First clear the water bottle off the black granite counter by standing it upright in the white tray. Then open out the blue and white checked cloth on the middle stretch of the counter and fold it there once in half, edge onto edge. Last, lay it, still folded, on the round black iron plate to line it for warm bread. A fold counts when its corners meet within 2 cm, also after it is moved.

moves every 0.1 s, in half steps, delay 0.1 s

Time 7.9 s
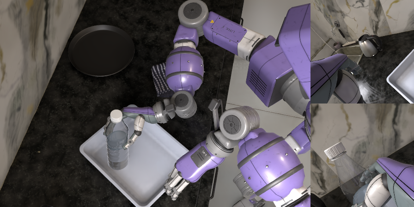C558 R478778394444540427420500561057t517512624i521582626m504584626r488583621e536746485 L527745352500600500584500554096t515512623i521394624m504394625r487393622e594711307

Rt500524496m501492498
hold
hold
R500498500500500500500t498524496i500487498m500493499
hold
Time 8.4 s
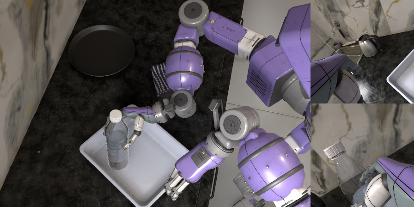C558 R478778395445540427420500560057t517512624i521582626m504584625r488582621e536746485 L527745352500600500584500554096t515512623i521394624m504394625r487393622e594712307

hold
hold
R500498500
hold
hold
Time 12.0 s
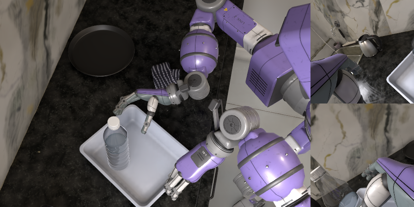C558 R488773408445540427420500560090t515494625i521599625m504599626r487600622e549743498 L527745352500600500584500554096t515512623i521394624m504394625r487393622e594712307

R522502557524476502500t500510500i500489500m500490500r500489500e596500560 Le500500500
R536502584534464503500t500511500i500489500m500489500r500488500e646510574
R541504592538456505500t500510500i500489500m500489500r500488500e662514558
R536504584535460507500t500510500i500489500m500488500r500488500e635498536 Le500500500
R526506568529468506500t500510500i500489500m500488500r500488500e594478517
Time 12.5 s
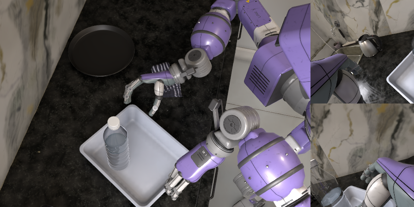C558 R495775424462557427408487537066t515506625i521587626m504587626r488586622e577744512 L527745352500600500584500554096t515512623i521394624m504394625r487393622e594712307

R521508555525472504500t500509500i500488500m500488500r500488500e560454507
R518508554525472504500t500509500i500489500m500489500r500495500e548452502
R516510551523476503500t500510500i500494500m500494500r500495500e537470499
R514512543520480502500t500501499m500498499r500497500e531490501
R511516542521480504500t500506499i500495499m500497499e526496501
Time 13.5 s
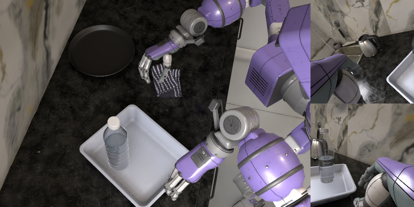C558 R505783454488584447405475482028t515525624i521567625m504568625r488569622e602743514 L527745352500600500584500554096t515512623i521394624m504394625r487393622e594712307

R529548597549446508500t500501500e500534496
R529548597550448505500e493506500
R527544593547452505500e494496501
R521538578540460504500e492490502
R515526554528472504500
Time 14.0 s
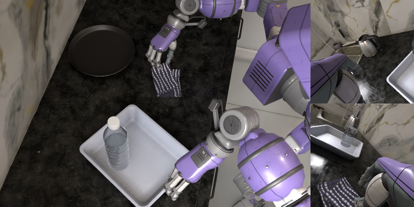C558 R514796483498599488430490429028t515525624i521568625m504568625r488569622e603753513 L527745352500600500584500554096t515512623i521394624m504394625r487393622e594712307

R509514527515486502500
R504506511507494500500
R499502503
hold
hold
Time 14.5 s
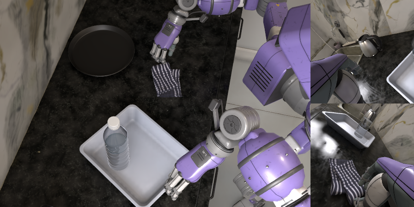C558 R516799489498600497437497422028t515525624i521568625m504568625r488569622e602753513 L527745352500600500584500554096t515512623i521394624m504394625r487393622e594712307

R500512500500502500500
R498530501500506500500
R497540502502508499500
R498540504502508499500
R499528503
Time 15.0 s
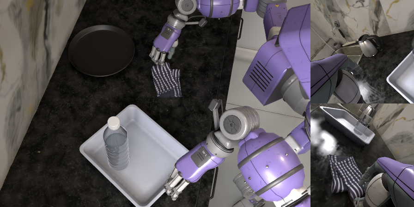C558 R515805489498600498435497424028t515525624i521568625m504568625r488569622e603754513 L527745352500600500584500554096t515512623i521394624m504394625r487393622e594712307

R501512502500502500500
R500502500
hold
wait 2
R500502500
R500504500
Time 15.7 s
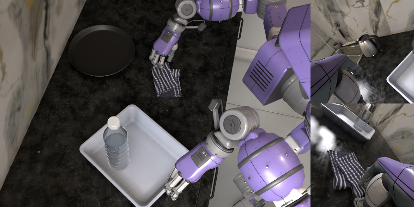C558 R515809489498600498433497426028t515525624i521568625m504568625r488569622e603755513 L527745352500600500584500554096t515512623i521394624m504394625r487393622e594712307

R500504500
R500504500
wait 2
Rr500499500
Rt500505500i500495500m500495500r500495500
R500502500
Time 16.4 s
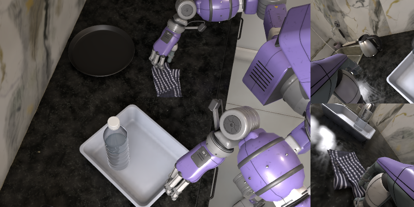C558 R515809489498600498433497426028t515525624i521568625m504568625r488569622e603755513 L527745352500600500584500554096t515512623i521394624m504394625r487393622e594712307

R500504500t500505500i500495500r500495500
Rt500504500i500495500m500495500r500495500
Rt500504500i500495500r500495500
Rt500504500i500494500m500495500r500495500
Rt500504500i500494500m500495500r500495500
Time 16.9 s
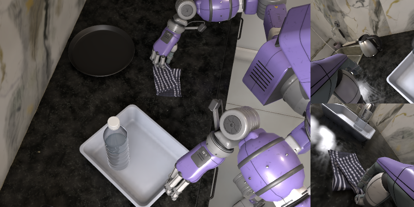C558 R515809489498600498433497426011t515533624i521560626m504560625r488559622e603755513 L527745352500600500584500554096t515512623i521394624m504394625r487393622e594712307

R500504500t500504500i500494500m500495500r500495500
Rt500505500i500494500m500495500r500495500
Rt500505500i500493499m500495500r500495500
Rt500506500i500492499m500495500r500495500
Rt500508499i500497499m500494500r500494500
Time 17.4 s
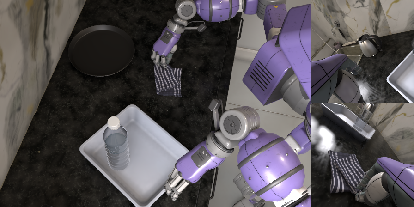C558 R515809489498600498433497426002t515536626i521553626m504553626r487552622e603755513 L527745352500600500584500554096t515512623i521394624m504394625r487393622e594712307

Rt500504498m500494499
Rt500510497i499494498m500498498
Rt501515495i499491497m501497497
Rt501520494i499489496m501496497
Rt501519494
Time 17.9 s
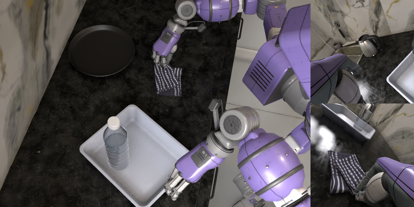C558 R515809489498600498433497426000t516538625i522553626m504551625r488547622e603755513 L527745352500600500584500554096t515512623i521394624m504394625r487393622e594712307

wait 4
R503478501 L499506514506502503500t500497501i500503501m500503500r500503500
R502450499 L502512531515504505500t500492501i500508501m500509500r500509500
R500432496 L503518549522506510500t500488501i500511501m500512500r500512500
R500424488e498476504 L504526562529510513500t500488500i500512500m500512500r500512500
R501420478e498474504 L506530573534510515500t500489500i500511500m500512500r500512500
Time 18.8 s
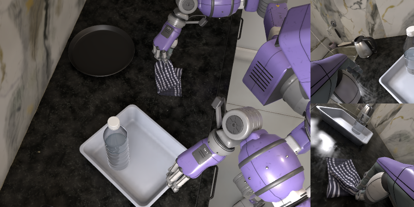C558 R515800489498600498433497426000t516538625i522553626m504551625r488547622e603753513 L527748359496599510586499551087t515504625i521403626m504402625r488402622e593715306

R502418468e489490502 L505532576536510514500t500488500i500511500m500512500r500512500
R502418464e487502501 L505532579536512514500t500497500i500506500m500507500r500507500
R501418462 L504532577537512515500t500488500i500505500m500502500r500504500
R501418462 L505532579537510515500t500499500i500501500m500502500r500502500
R504420463 L504534577536510514500t500496500i500504500m500504500r500504500
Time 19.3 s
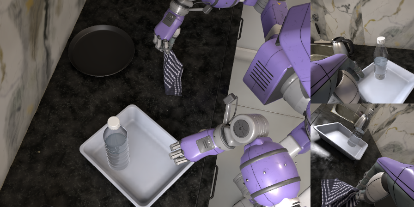C558 R516775480498600498433497426000t516538625i522553626m504551625r488547622e599749514 L528757384484587546592496540056t515488625i521417626m504416625r488417622e589732304

R504418463 L504534577535510516500t500492499i500506499
R502416460 L505536579537512515500t501475496i500514498m500507499e488576514
R501420462e445494498 L504534577536510514500t500498500i500502500m500501500e490578518
R501418462 L504534577537510515500t500508501i500496501e492588526
R502420464 L503528568531510514500
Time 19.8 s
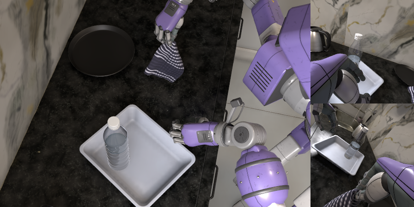C558 R517752469498600498433497426000t516538625i522553626m504551625r488547622e586745513 L529765406480564574596497529037t516476624i521426625m504422625r488420622e586753309

R504424463 L503526556525508511500
R502440471 L500518539518504508500
R500462481 L501512525512502505500
R500482493
R501494497 L499502503501500502500
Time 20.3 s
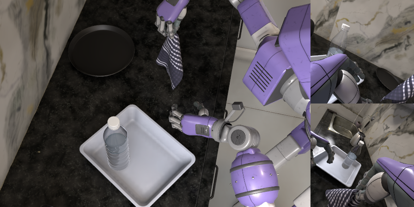C558 R517736462498600498433497426000t516538625i522553626m504551625r488547622e574741511 L529769418479548585597500524050t515485625i521421626m504421625r488420622e586766314

hold
hold
hold
hold
hold
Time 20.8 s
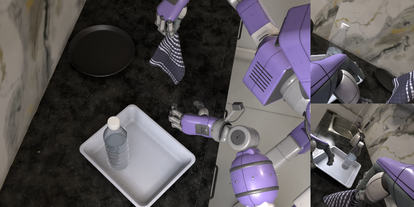C558 R517736462498600498433497426000t516538625i522553626m504551625r488547622e574741511 L529770418479548585597500524050t515485625i521421626m504421625r488420622e586766314

hold
hold
hold
hold
hold
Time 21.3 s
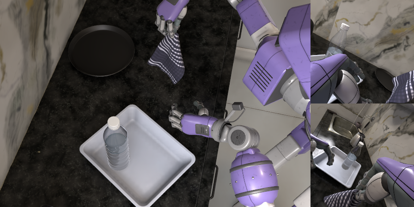C558 R517736462498600498433497426000t516538625i522553626m504551625r488547622e574741511 L529769418479548585597500524050t515485625i521421626m504421625r488420622e586766314

hold
hold
hold
hold
hold
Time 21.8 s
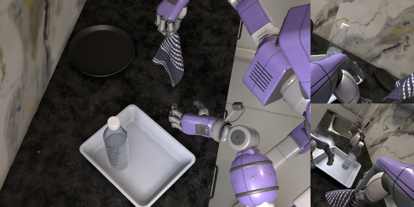C558 R517736462498600498433497426000t516538625i522553626m504551625r488547622e574741511 L529770418479548585597500524050t515485625i521421626m504421625r488420622e586766314

hold
hold
hold
hold
hold
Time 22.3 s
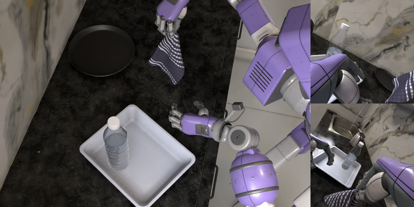C558 R517736462498600498433497426000t516538625i522553626m504551625r488547622e574741511 L529770418479548585597500524050t515485625i521421626m504421625r488420622e586766314

hold
hold
hold
hold
hold
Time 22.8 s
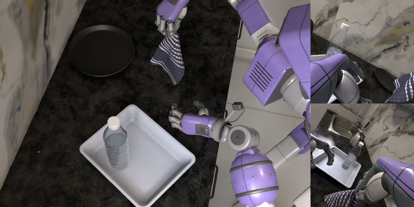C558 R517736462498600498433497426000t516538625i522553626m504551625r488547622e574741511 L529770418479548585597500524050t515485625i521421626m504421625r488420622e586766314

hold
hold
hold
hold
hold
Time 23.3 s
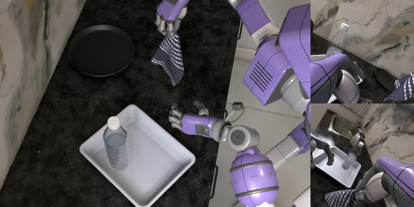C558 R517736462498600498433497426000t516538625i522553626m504551625r488547622e574741511 L529770418479548585597500524050t515485625i521421626m504421625r488420622e586766314

hold
hold
hold
hold
hold
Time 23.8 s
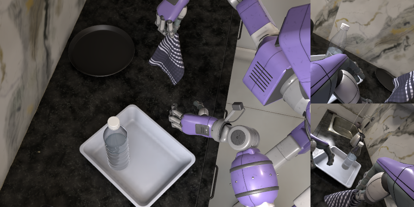C558 R517736462498600498433497426000t516538625i522553626m504551625r488547622e574741511 L529770418479548585597500524050t515485625i521421626m504421625r488420622e586766314

hold
hold
hold
hold
hold
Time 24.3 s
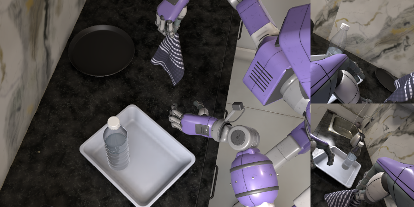C558 R517736462498600498433497426000t516538625i522553626m504551625r488547622e574741511 L529770418479548585597500524050t515485625i521421626m504421625r488420622e586766314

hold
hold
hold
hold
hold
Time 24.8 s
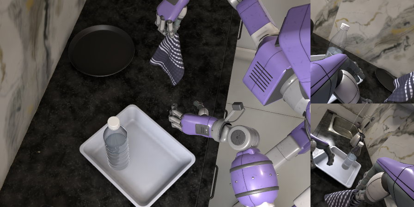C558 R517736462498600498433497426000t516538625i522553626m504551625r488547622e574741511 L529770418479548585597500524050t515485625i521421626m504421625r488420622e586766314

hold
hold
L498516520512494505500t500495500i500505500m500505500r500505500
L498532543526486508500t500489499m500503500
L497546565537478511500t500497500i500502500r500502500e529626585
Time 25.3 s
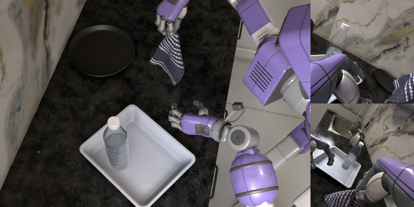C558 R517736462498600498433497426000t516538625i522553626m504551625r488547622e574741511 L529771420477545586597501525048t515485625i521422626m504422625r488421622e587770316

L494550576540474513500t500495499i500504499m500502499r500501500e548632609
Re496504498 L492544577533478513500t500503500i500501500m500502500e547606611
L489530567522486510500t500502500r500501500e533564595
L483520557512492505500e511528570
L482512548
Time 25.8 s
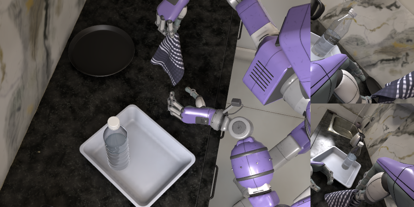C558 R517736462498600498433497426000t516538625i522553626m504551625r488547622e574742511 L526780439458515589590500543039t515480624i521426625m504426625r488425622e596798341

L482508541
L483506534
L489502521
hold
hold
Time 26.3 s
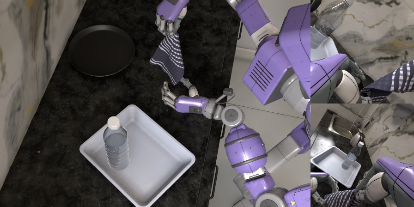C558 R517736462498600498433497426000t516538625i522553626m504551625r488547622e574742511 L521783449456513589590500544040t515481624i521426626m504426625r488425622e595798353

hold
hold
hold
hold
hold
hold
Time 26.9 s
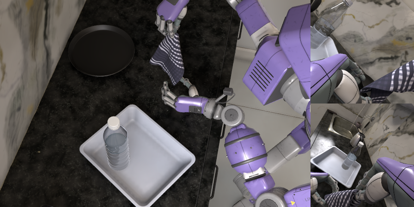C558 R517736462498600498433497426000t516538625i522553626m504551625r488547622e574742511 L521782449456513589590500544040t515481624i521426626m504426625r488425622e595798353

hold
hold
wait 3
Lt500499500i500502500m500502500r500502500
Lt500496500i500506500m500505500r500505500
Lm500505500r500505500
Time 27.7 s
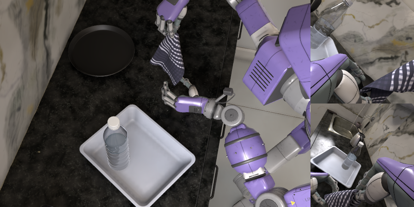C558 R517736462498600498433497426000t516538625i522553626m504551625r488547622e574742511 L521782449456513589590500544038t515480624i521427626m504427625r488426622e595798353

Lt500496500i500506500m500505500r500505500
Lt500496500i500506500m500505500r500505500
Li500506500m500505500r500505500
Lt500496500i500506500m500505500r500505500
Lt500496500i500506500m500505500r500505500
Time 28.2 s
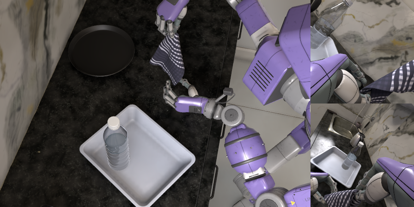C558 R517736462498600498433497426000t516538625i522553626m504551625r488547622e574742511 L521782449456513589590500544023t515474624i521437626m504435625r488434622e595798353

Lt500496500i500506500m500505500r500505500
Lt500496500i500506500m500505500r500505500
Lt500496500i500507500m500505500r500505500
Lt500495500i500507499m500505500r500505500
Lt499495500i500505499m500505500r500505500
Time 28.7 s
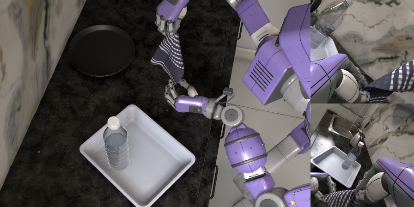C558 R517736462498600498433497426000t516538625i522553626m504551625r488547622e574742511 L521782449456513589590500544009t516468624i521446626m504443625r488442622e595798353

Lt499495500i500504499m500505500r500505500
Lt500495500i500504499m500505500r500506500
Lt500495500m500506500r500506500
Lt500493500m500505500r500505500
Lt500492499
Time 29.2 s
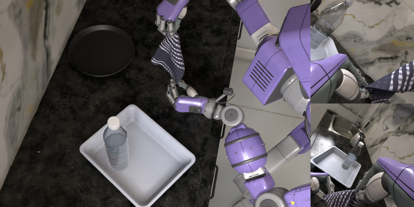C558 R517736462498600498433497426000t516538625i522553626m504551625r488547622e574742511 L521782449456513589590500544000t515464625i521450626m504450626r488451622e595798353

Lt500493498m500503498
Lt501488496i499507497m500505497
Lt501483494i499510496m500506497
Lt502482494i499510496m501506497
hold
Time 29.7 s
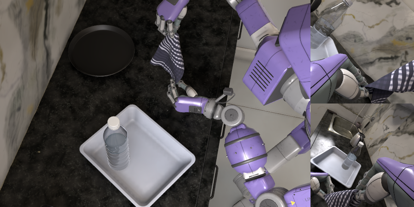C558 R517736462498600498433497426000t516538625i522553626m504551625r488547622e574742511 L521782449456513589590500544000t515462625i522450626m503452626r488453622e595798353

hold
hold
R492496502497500499500 L499492494
R481492504495500496500 L495482487499500498500
R467490508490502492500 L490468476495500496500e476474475
R457488509486504488500 L489454465492498495500e458452460
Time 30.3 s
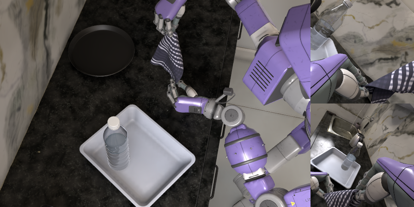C558 R514735462501600495433497426000t516538625i522553626m504551625r488547622e570741510 L521780447456514589590499544000t515462625i522450626m504451626r488453622e592796350

R451490508484504484500 L489444458489498493500e443424448
R447492506481504483500 L489436453484498489500e437398444
R450498502480506482500 L489432451480496486500e440380445
R456504496480506482500 L491432450477496485500e450368451
R462508490480504482500 L494434450476496484500e464362454
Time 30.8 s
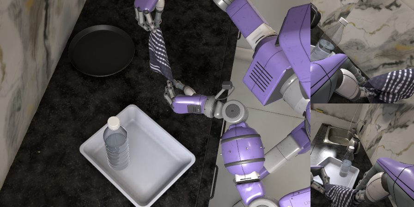C558 R503733463514597479429495429000t516538625i522553626m504551625r488547622e562739506 L518766436456528585588497547000t515462625i522450626m504451626r488453622e580775338

R466512483481504483500 L497436451474494483500e478360462
R474518476480506482500 L495434449473494481500e490352471
R481520472480506482500e494506497 L499438452472496480500e505352474
R486524464478506483500 L501438451472494480500e518358483
R491526457478504483500 L503436450469494479500e528362493
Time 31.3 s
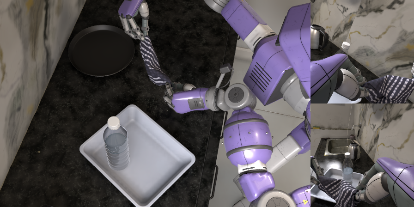C558 R495736457530587460425495434000t516538625i522553626m504551625r488547622e557738504 L517749421459555573585495552000t515462625i522450626m504451626r488453622e575737328

R499528452480504482500 L505440450469494479500e537370504
R505528446480506482500 L508442451468494477500e543380514
R510528438478506483500e511514507 L510440450467492475500e545392522
R516530433480506482500e510518506 L511442452467492475500e544408532
R522530424480504482500 L512446453465494476500e536430537
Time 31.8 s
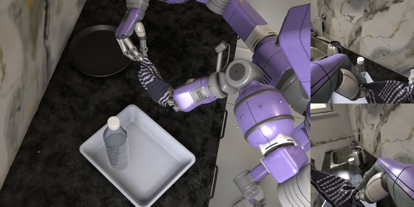C558 R496744442542571443422496438000t516538625i522553626m504551625r488547622e559741505 L519733406469581550580494559000t515462625i522450626m504451626r488453622e585702329

R528530418478504483500 L514446452464494475500
R534526412478506483500 L515448451464492475500
R539524409480506482500 L517452455464492475500
R540520414481504483500 L518458459466494478500
R538516422485504486500 L515466463470494481500
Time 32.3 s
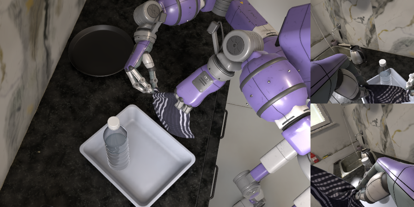C558 R505751416550548428418499442000t516539625i522553626m504551625r488547622e561743506 L524718391490598515574497567000t515462625i522450626m504451626r488453622e593688342

R528510442489504490500 L511476472479496484500
R518504464492502495500 L507484484488498491500
R510502482 L503492494492498495500
hold
hold
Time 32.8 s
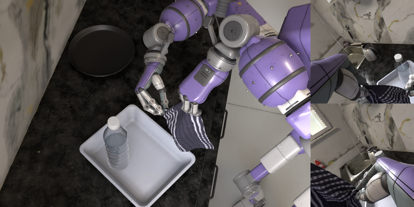C558 R511752404551539424417500444000t516539625i522553626m504551625r488547622e560744505 L527713385500600501572499569000t515462625i522450626m504451626r488453622e593686347

hold
hold
hold
L500500500
hold
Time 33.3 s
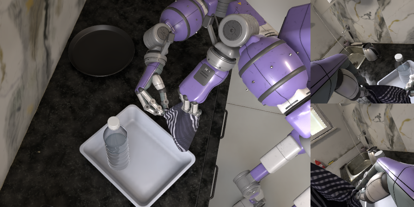C558 R511752404551539424417499444000t516539625i522553626m504551625r488547622e560744505 L527713385500600500572499569000t515462625i522450626m504451626r488453622e593686347

hold
hold
hold
hold
hold
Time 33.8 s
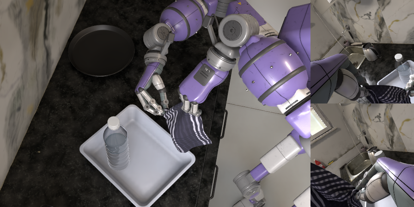C558 R511752404551539424417499444000t516539625i522553626m504551625r488547622e561744505 L527713385500600501572499569000t515462625i522450626m504451626r488453622e593686347

hold
hold
hold
hold
hold
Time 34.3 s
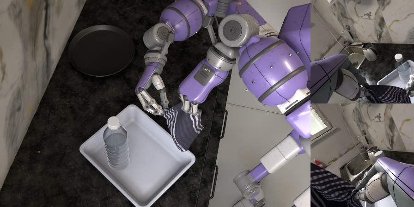C558 R511752404551539424417499444000t516539625i522553626m504551625r488547622e561744505 L527713385500600501572499569000t515462625i522450626m504451626r488453622e593686347

hold
hold
hold
hold
hold
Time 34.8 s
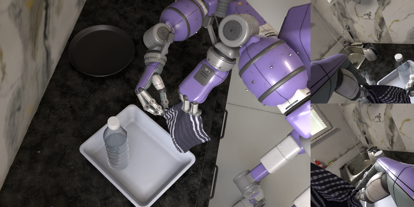C558 R511752404551539424417499444000t516539625i522553626m504551625r488547622e561744505 L527713385500600501572499569000t515462625i522450626m504451626r488453622e593686347

hold
hold
hold
hold
hold
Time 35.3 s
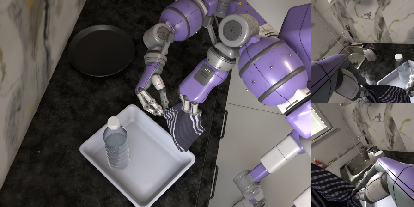C558 R511752404551539424417499444000t516539625i522553626m504551625r488547622e560744505 L527713385500600501572499569000t515462625i522450626m504451626r488453622e593686347

hold
hold
hold
hold
hold
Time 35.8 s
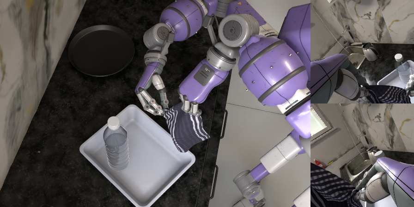C558 R511752404551539424417499444000t516539625i522553626m504551625r488547622e560744505 L527713385500600501572499569000t515462625i522450626m504451626r488453622e593686347

hold
hold
hold
hold
hold
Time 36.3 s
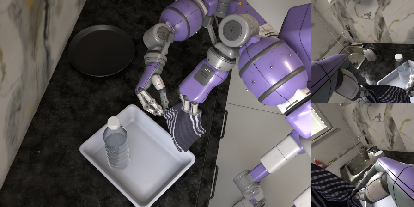C558 R511752404551539424417499444000t516539625i522553626m504551625r488547622e560744505 L527713385500600501572499569000t515462625i522450626m504451626r488453622e593686347

hold
hold
R502506496
R503510498t500509496i499496498m500502499r499506501
R493504523t500493499i499511500m500514500r499514501
